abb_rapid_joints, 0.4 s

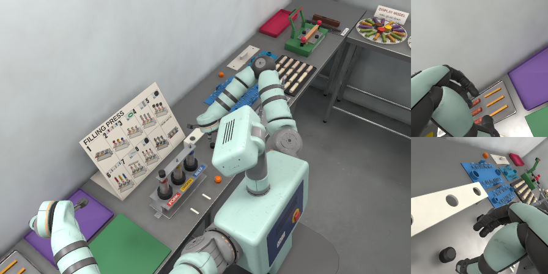R joints 122 71 -122 129 -138 106 -59, 434 -298 90, 1 0 -100, 27 -96 1, 46, tips 13 10 105, 20 68 105, 5 69 106. L joints 52 122 -20 108 127 -83 61, 452 438 335, 0 0 -100, -97 -26 0, 21, tips 14 -16 90, 14 -62 92, 5 -37 63. Torso joints 180. Base. Camera -123 524 1181, 39 -54 -75, -81 -59 0
T_ROB_R: MoveAbsJ [122.2,71.3,-121.9,129.5,-137.7,106.1,-59.5], vmax, fine, tool0;
T_ROB_R: g_MoveTo 46.1;
T_ROB_R: Set_thumb [13.0,9.9,104.9];
T_ROB_R: Set_index [20.1,68.4,105.1];
T_ROB_R: Set_middle [5.4,68.8,105.7];
T_ROB_L: MoveAbsJ [51.6,122.1,-20.1,108.2,126.5,-83.2,61.2], vmax, fine, tool0;
T_ROB_L: g_MoveTo 20.8;
T_ROB_L: Set_thumb [13.9,-16.1,90.3];
T_ROB_L: Set_index [13.8,-62.3,91.8];
T_ROB_L: Set_middle [4.8,-36.8,62.6];
Set_torso [180.0];
Set_base [0.0,0.0,0.0];

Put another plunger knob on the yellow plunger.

T_ROB_R: MoveAbsJ [117.9,69.8,-122.6,128.7,-140.5,103.9,-55.9], vmax, fine, tool0;
T_ROB_R: g_MoveTo 45.9;
T_ROB_R: Set_thumb [13.1,9.8,105.0];
T_ROB_R: Set_index [20.0,68.5,105.0];
T_ROB_R: Set_middle [5.3,68.9,105.6];
T_ROB_L: MoveAbsJ [51.6,122.2,-20.1,108.3,126.6,-83.1,61.2], vmax, fine, tool0;
T_ROB_L: g_MoveTo 20.6;
T_ROB_L: Set_thumb [13.8,-16.3,91.1];
T_ROB_L: Set_middle [4.9,-36.8,62.7];
Set_base [0.2,0.1,0.0];
